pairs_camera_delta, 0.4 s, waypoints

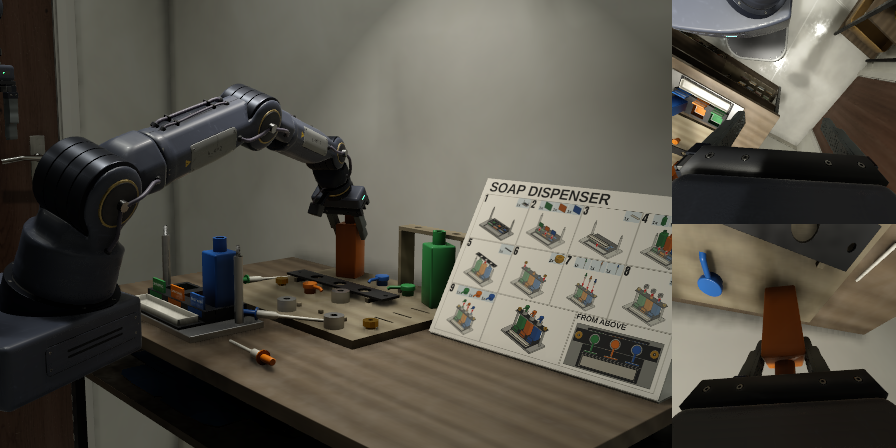R 33 18 1736, 25 73 64, -90 -8 44, 49. L -641 -168 1436, -1 99 16, -93 -6 37, 110. Base. Camera 1192, 0 -99 -16

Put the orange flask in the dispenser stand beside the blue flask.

R: position x=-68 y=-39 z=-67 rotation rx=-0.5 ry=+5.6 rz=+1.1 grip=-5 | L: position x=+0 y=+0 z=+0 rotation rx=+0.1 ry=+0.0 rz=+0.0 | base forward=+0 left=+0 turn_left=+0.0
